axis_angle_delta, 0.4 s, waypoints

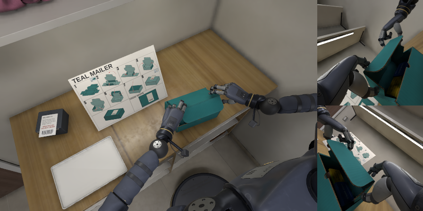R 472 -118 151, 59 32 -74, 55 52 66, 57, tips 15 10 125, 24 81 126, 6 82 125, -10 40 66, -22 39 60. L 474 78 140, 59 -44 -67, -36 61 -71, 57, tips 16 -11 124, 23 -84 125, 6 -82 125, -10 -40 66, -21 -39 59. Base. Camera 145 311 870, 47 -19 -86, -39 -92 -1

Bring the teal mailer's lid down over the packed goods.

right position: -0.6 -0.1 0.8; rotation: -0.43 0.90 -0.10 15.5; gripper: 5.3; thumb: 0.0 0.3 0.0; index: 0.0 0.1 0.0; middle: 0.0 0.0 0.1; ring: 0.0 0.0 0.0; little: 0.0 0.0 -0.1
left position: 0.1 0.4 0.6; rotation: 0.59 0.58 -0.56 12.9; gripper: 5.4; thumb: -0.1 -0.1 0.0; index: 0.1 0.4 0.0; middle: 0.0 0.0 0.0; ring: 0.0 0.0 -0.1; little: 0.0 0.0 0.0
base: 0.0 0.0 0.0
